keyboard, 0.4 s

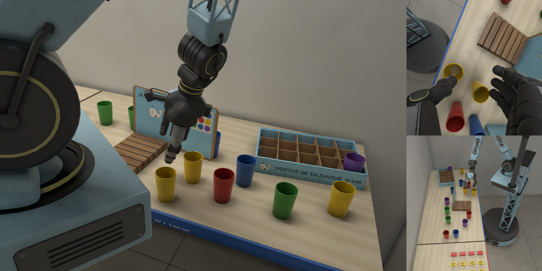R -62 431 724, -25 95 20, 3 -20 98, 75, tips 0 -50 176, 30 48 178, 0 48 178, -30 48 178. Base. Camera 584, 3 49 87, 100 -5 0

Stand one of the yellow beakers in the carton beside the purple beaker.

> a12 f5 s17 k3 q7 l2
